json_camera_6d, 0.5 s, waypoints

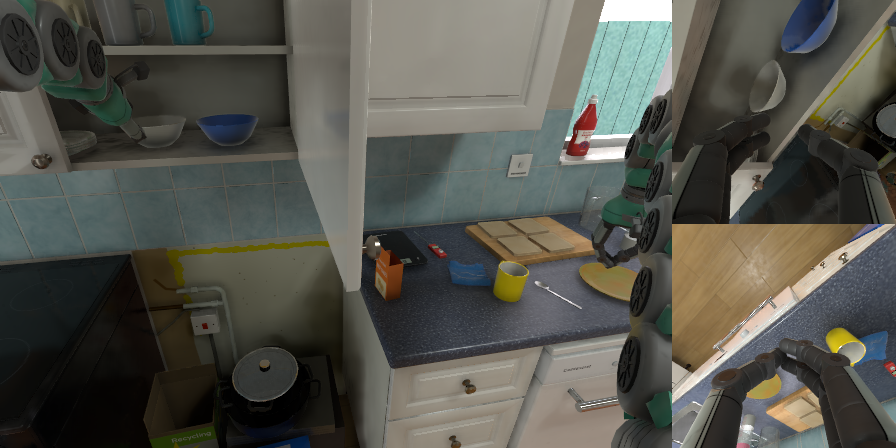R 572 73 733, 7 83 55, -90 -19 40, 0, tips 0 -6 144, 12 3 146, -12 3 146. L -389 -198 663, -21 3 98, 56 82 9, 30, tips 0 24 145, 12 -23 146, -12 -23 146. Camera 1521, 0 -89 -46
{"right": {"position": [0.572, 0.073, 0.733], "rotation": [-0.433, 0.528, -0.731, -0.898, -0.187, 0.397], "gripper": 0.000, "thumb": [0.000, -0.006, 0.144], "index": [0.012, 0.003, 0.146], "middle": [-0.012, 0.003, 0.146]}, "left": {"position": [-0.389, -0.198, 0.663], "rotation": [0.801, -0.569, 0.187, 0.562, 0.822, 0.091], "gripper": 0.030, "thumb": [0.000, 0.024, 0.145], "index": [0.012, -0.023, 0.146], "middle": [-0.012, -0.023, 0.146]}}

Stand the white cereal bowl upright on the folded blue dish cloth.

{"right": {"position": [0.573, 0.073, 0.733], "rotation": [-0.433, 0.528, -0.731, -0.899, -0.187, 0.397], "gripper": 0.000, "thumb": [0.000, -0.005, 0.144], "index": [0.012, 0.002, 0.145], "middle": [-0.012, 0.002, 0.145]}, "left": {"position": [-0.431, -0.234, 0.786], "rotation": [0.968, -0.117, 0.222, 0.142, 0.985, -0.098], "gripper": 0.030, "thumb": [0.000, 0.024, 0.145], "index": [0.012, -0.023, 0.146], "middle": [-0.012, -0.023, 0.146]}}
